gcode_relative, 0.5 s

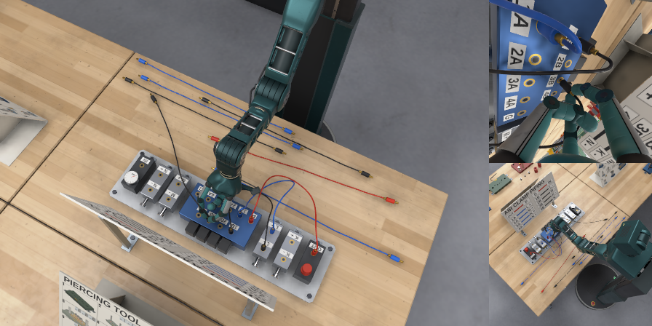R 655 -3 90, 69 -7 -72, 72 -8 69, 17, tips 0 29 104, 9 5 152, -9 5 152. Base. Camera 975 245 1233, -40 -19 -90, -46 89 2

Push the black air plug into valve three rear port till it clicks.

G91 G1 X-0.4 Y0.7 Z-11.9 A0.0 B0.0 C0.0 S1.8
